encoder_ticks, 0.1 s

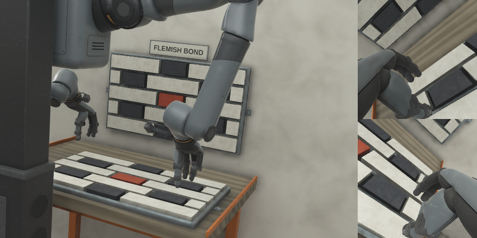R joints 10 109 -107 123 -76 -46 159, 157 -379 104, 0 0 -100, 100 -3 0, 58, tips 17 10 124, 27 84 125, 6 84 125, -13 40 67. L joints 0 44 -69 128 -22 -76 77, 333 72 120, 0 0 -100, -100 4 0, 57, tips 17 -10 124, 27 -83 125, 6 -84 125, -13 -40 66. Torso joints 825. Base. Camera -890 -742 489, 92 35 -19, 37 -92 10
2160,3285,831,3449,1183,1529,3861,58,17,10,124,27,84,125,6,84,125,-13,40,67,2046,2548,1259,3509,1798,1180,2928,57,17,-10,124,27,-83,125,6,-84,125,-13,-40,66,825,0,0,2048

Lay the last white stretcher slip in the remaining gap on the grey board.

done
